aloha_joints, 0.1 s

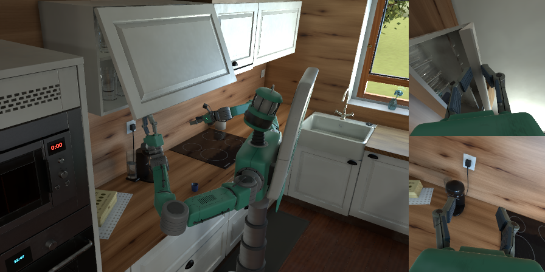R joints 135 71 59 136 44 65 79, 522 -351 418, 92 -3 -39, -3 -100 0, 79. L joints 92 65 97 123 -70 62 41, 485 297 660, 37 -19 91, -89 20 41, 20. Torso joints 408. Base. Camera -250 1578 1211, 31 -86 -39, -93 -36 4
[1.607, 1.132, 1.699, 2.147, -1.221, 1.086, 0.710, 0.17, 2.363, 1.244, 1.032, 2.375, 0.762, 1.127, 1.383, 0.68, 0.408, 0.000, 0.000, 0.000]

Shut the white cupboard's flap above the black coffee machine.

[1.564, 0.954, 1.665, 1.871, -1.425, 1.195, 0.848, 0.00, 2.360, 1.246, 1.030, 2.375, 0.757, 1.126, 1.384, 0.68, 0.408, 0.000, 0.000, 0.000]
